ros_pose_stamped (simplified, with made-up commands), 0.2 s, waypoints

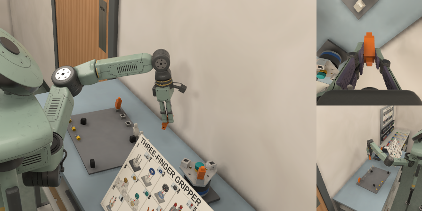R 762 81 190, 16 -15 -98, 72 70 1, 21. Base. Camera -15 -936 1014, 49 70 -52, 84 -53 9
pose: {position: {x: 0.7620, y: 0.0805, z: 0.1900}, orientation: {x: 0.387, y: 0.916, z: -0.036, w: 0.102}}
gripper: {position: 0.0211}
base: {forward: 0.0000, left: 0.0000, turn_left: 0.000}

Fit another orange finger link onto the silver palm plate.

pose: {position: {x: 0.7710, y: 0.0131, z: 0.2031}, orientation: {x: 0.280, y: 0.953, z: -0.024, w: 0.114}}
gripper: {position: 0.0103}
